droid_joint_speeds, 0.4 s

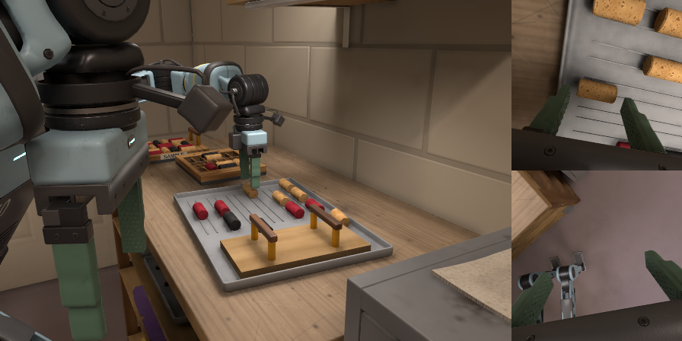R joints 144 73 -80 119 -70 112 -130, 403 -364 192, 0 0 -100, 0 -100 0, 110. L joints 134 57 -97 106 -85 89 -112, 515 301 48, 0 0 -100, 33 -94 0, 60. Torso joints 276. Base. Camera 510 -666 369, 2 95 -30, 100 -3 -2

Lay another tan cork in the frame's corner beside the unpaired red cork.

[0.00, 0.00, 0.00, 0.00, 0.00, 0.00, 0.00, 0.00, -0.05, 0.01, -0.02, 0.01, -0.05, -0.05, 0.00, 0.45, 0.000, 0.000, 0.000, 0.000]
